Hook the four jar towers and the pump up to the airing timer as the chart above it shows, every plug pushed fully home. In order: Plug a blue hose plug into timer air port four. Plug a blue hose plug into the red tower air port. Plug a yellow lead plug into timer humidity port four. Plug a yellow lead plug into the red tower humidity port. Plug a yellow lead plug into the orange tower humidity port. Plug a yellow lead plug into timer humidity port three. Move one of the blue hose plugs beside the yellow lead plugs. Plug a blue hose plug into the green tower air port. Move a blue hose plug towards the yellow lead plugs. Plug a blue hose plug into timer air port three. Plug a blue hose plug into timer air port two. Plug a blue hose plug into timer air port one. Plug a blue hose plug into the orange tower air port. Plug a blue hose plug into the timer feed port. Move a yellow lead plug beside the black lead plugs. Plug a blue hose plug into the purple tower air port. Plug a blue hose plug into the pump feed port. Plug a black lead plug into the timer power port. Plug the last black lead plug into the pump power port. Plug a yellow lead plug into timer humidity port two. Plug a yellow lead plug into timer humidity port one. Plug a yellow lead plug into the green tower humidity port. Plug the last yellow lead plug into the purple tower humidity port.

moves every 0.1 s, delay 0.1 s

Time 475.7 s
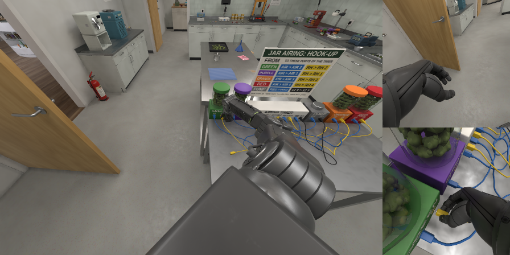C549 R558654416455581539586550495008t512529604i519549605m506550604r492536547l482535542e577589329 L380630221526593527573500431021t512478605i520444606m505444605r492466556l482467550e409536147 E458548

R497499506502507500500t509542470i496476488m498478486
R498501507506505500500
R500501508505500500500
R501500509502497500500
R501499511498497501500
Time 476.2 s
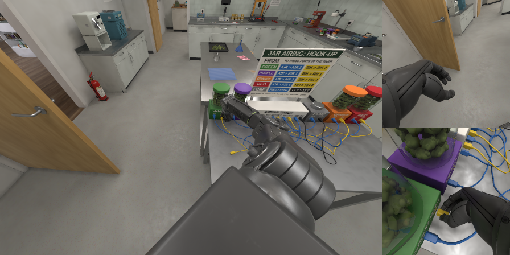C549 R558653417458580543586550490007t511530603i519549605m505550604r492536547l482535542e575590330 L380630221526593528573500431021t512478605i520444606m505444605r492466556l482467550e409536148 E458548

R500498512496499501500
R498499509497501500500
R498500508501502500500
hold
hold
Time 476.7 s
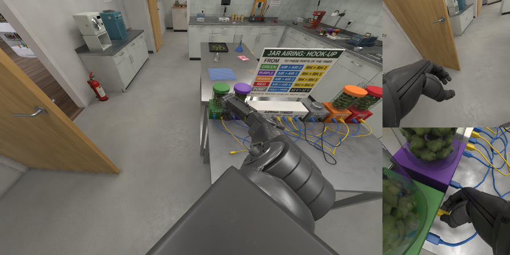C548 R558653419458581540586550490007t510530603i519549605m504550604r492536547l482535542e572589333 L380630221526593528573501431021t512478605i520444606m505444605r492466556l482467550e409536148 E458548

hold
hold
R500500504t507534481i497481491m500482491
R501500501t502513496i499493498m500494498
R501500500t500499500i499500500m501500500
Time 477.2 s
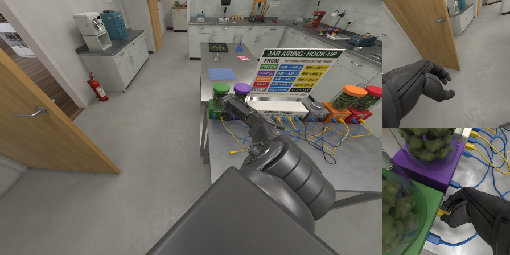C548 R558653419458581542586550490007t509530603i521549605m503550605r492536547l482535542e572590332 L380630221526593528573501431021t512478605i520444606m505444605r492466556l482467550e409536148 E458548

R502498499t500499500i498502500m501501500
R506490495t501499500i499502500m500501500
R511479488t501499500i500502500m500502500
R516464475t502495500i500505500m500505500r500499501l500500501e544467486
R518454464t502495500i500504500m501505500r500498503e555444484
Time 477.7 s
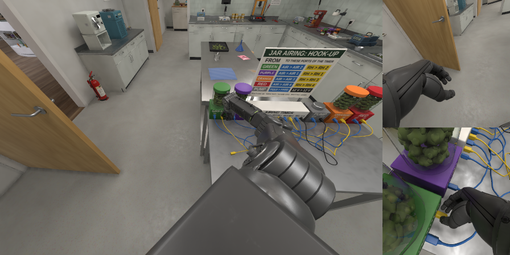C549 R560650416458580542586550490013t509527604i519553606m504553605r492536547l482535542e577588329 L380630221526593527573500431021t512478605i520444606m505444605r492466556l482467550e409536147 E458548

R513457458500494499500i501503500m501503500r500499505l500499503e552435484
R506467458499487497500t502499501m501500500l501497504e542451479
R500476460498481496500r500500502l501498505
R502482463499476494500r500500503
R506487463500469492500
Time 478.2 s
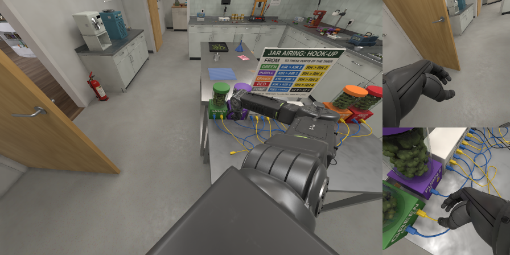C549 R564637403456581539588548498021t512522605i520556606m505557605r492534552l482532547e595570322 L380630221526593528573500431021t512478605i520444606m505444605r492466556l482467550e409536147 E458548

R510493462502462490500l500500501
R511497461504457488500r500500502l500500501
R511499460506455488500e518523446
R510499460507455489500e513530441
R509500460508455490500e506536438
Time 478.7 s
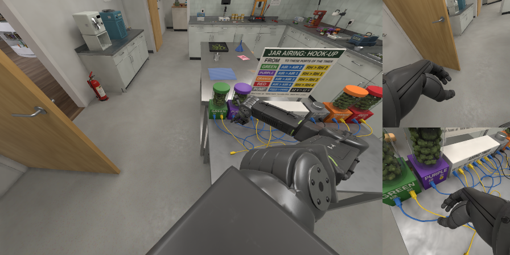C549 R567634386453587516581535548021t512523605i520556606m506556605r492534555l482532550e604577304 L380630221526593527573500431021t512478605i520444606m505444605r492466556l482467550e409536147 E458548

R508501461509455491500e500536438
R507502461510455493500e496534438
R507502461511455494500e492530440
R507502460512455495500e488527444
R508501460513455497500e485525449
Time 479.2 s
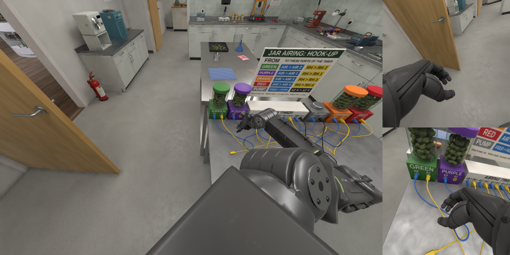C549 R570635370459591499540519590021t512523605i520556606m506556605r492534555l482532550e605590280 L380630221526593527573500431021t512478605i520444606m505444605r492466556l482467550e409536148 E458548

R507506460513455498500e481525455
R504515461512456500500e484519463
R500524465511462501500
R495532475508473501500
R494530485505484501500
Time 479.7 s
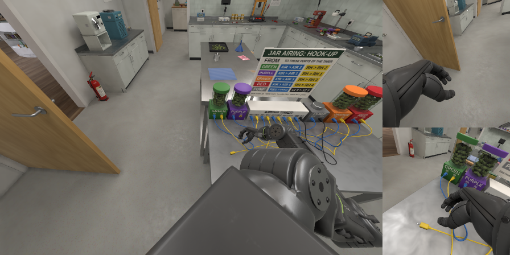C549 R571640355463593492484503599021t512523605i520556606m506556605r492534555l482532550e599599263 L380630221526593528573500431021t512478605i520444606m505444605r492466556l482467550e409536148 E458548

R495522493
R497511497
hold
hold
hold
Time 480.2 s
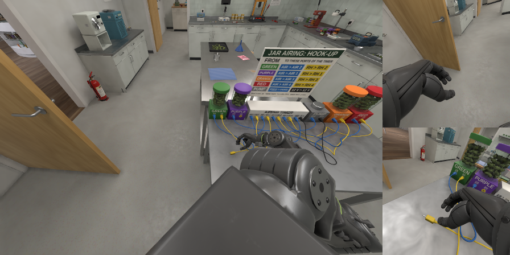C549 R570647352463593491475499597021t512523605i520556606m506556605r492534555l482532550e596601261 L380630221526593528573500431021t512478605i520444606m505444605r492466556l482467550e409536148 E458548

R496511499499501499500
R492522498
R488531497500502500500
R487534496500502500500
R487532496
R489527497t500504500i500495500m500497500
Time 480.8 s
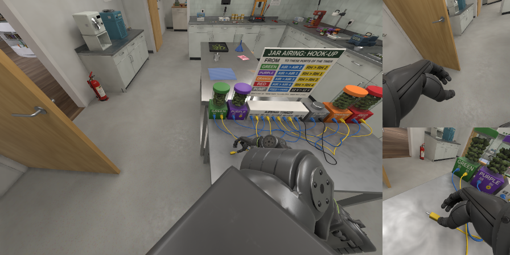C549 R567654352463593491476500597021t512523605i520556606m506556605r492534555l482532550e594604260 L380630221526593528573500431021t512478605i520444606m505444605r492466556l482467550e409536148 E458548

R493518498t500506500i500493500m500495500
R497510499t500506500i500493500m500495500
Rt500506499i500493499m500495500
Rt500501499i500498499m500495500
Rt501512496i498493497m499496498r500500499
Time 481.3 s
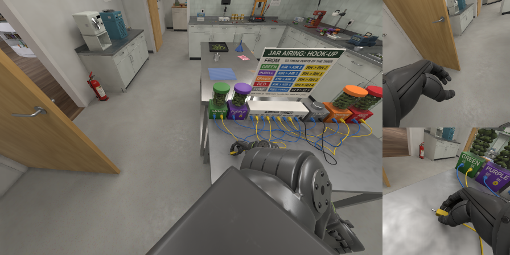C549 R564661351463593491477500597011t512527605i521550606m506552605r492534555l482532550e591607260 L380630221526593528573500431021t512478605i520444606m505444605r492466556l482467550e409536148 E458548

Rt503523491i497489496m499492496r500500497l500501498
Rt504531486i497485494m499488494l501500498
Rl501500498
Rr500500498l501500498
Rr499500498l500500498
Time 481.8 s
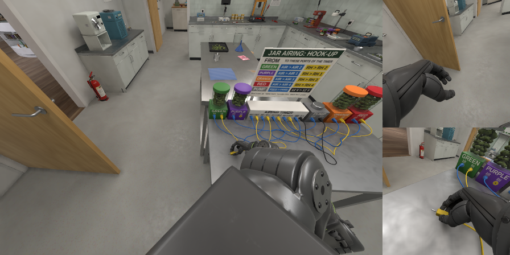C549 R564661351464593491477500597008t512529604i520549606m506550604r492534553l483533548e591607260 L380630221526593528573500431021t512478605i520444606m505444605r492466556l482467550e409536148 E458548

Rr499500498l500500498
R500499500
R500488500i496485493r500500498l500500498
R501473502500501500500
R506453511500506500500t504521491i498488495m499491495r500501498l500501498
R513440520500513500500t504520492i500488496m499492496r500501498
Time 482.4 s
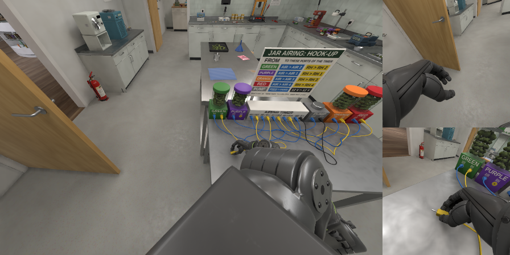C549 R564658351464593491477500597008t511529604i518549605m506551605r492534549l482533544e592606260 L380630221526593528573500431021t512478605i520444606m505444605r492466556l482467550e409536148 E458548

R519441530498524500500t504523490i499487495m499490495
R523450538497534500500t504526488i497486494m499489494r500501499l500501500
R524469541496542501500t505528486i497484493m499487493l500501500
R524484540496546501500m499487494r500501499
R523496538495549502500
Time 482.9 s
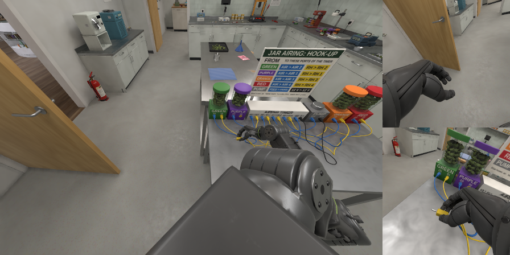C549 R571638362462593500509503600008t512529604i519549606m506551604r492535547l482534543e595604265 L380630221526593528573500431021t512478605i520444606m505444605r492466556l482467550e409536148 E458548

R522502537495549502500i496485494
R521504537495550502500e482515539
R521505536495549503500e494502543
R521505536496549503500e504490546
R522506536497549504500e508483550
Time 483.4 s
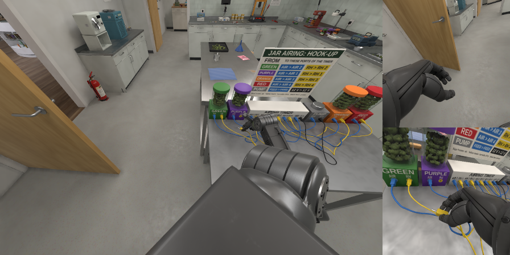C549 R579638377465592518568512573008t512530604i521549606m506551605r492536547l482535543e588611278 L380630221526593528573500431021t512478605i520444606m505444605r492466556l482467550e409536148 E458548

R521506537498549504500e517467555
R521509537498548504500e525448562
R519522537499543504500e519445564
R517535537499536503500e502456563
R513536537500525502500e488469557
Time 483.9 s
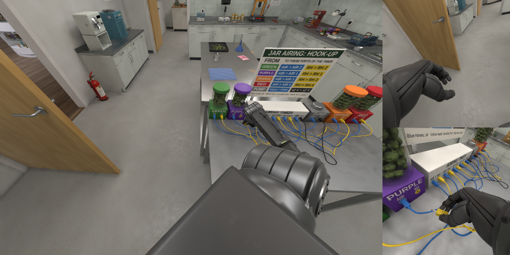C549 R587643392476591533597519517008t512530604i521549606m506551605r492536547l482535543e594598300 L380630221526593528573500431021t512478605i520444606m505444605r492466556l482467550e409536147 E458548

R510529534e481482546
R507516524e485490529
R504507513
hold
Rt505524489i497485494m498488494
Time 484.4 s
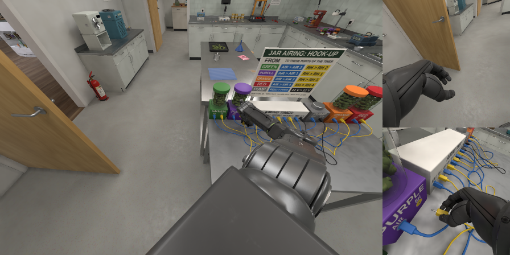C549 R591654404482591538598521496008t512530604i521549606m506551605r492536547l482535543e590590316 L380630221526593527573500431021t512478605i520444606m505444605r492466556l482467550e409536147 E458548

Rt504519492i497488495m498490495
hold
hold
hold
hold
